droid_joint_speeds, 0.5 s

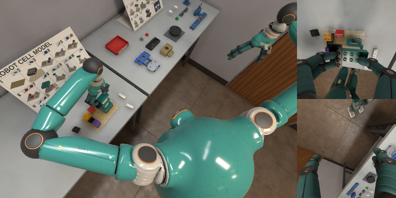R joints 105 103 -59 110 119 -113 -27, 333 -383 344, 1 0 -100, 40 92 0, 126, tips 0 -75 146, 12 74 147, -12 74 147. L joints 76 85 -55 113 -82 98 -4, 400 340 151, -7 7 -99, 63 -77 -10, 48, tips 0 35 133, 12 -30 132, -12 -30 132. Torso joints 472. Base. Camera 26 295 875, 38 -24 -89, -32 -94 12

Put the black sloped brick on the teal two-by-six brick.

[0.00, 0.00, 0.00, 0.00, 0.00, 0.00, 0.00, 0.00, 0.000, 0.000, 0.000, 0.000, 0.000, 0.000, 0.000, 0.000, 0.000, 0.03, 0.01, 0.02, -0.02, 0.04, 0.05, -0.01, 0.62, 0.000, -0.011, -0.008, 0.000, 0.000, 0.000, 0.000, 0.000, 0.000, 0.001, 0.000, 0.000, 0.000]
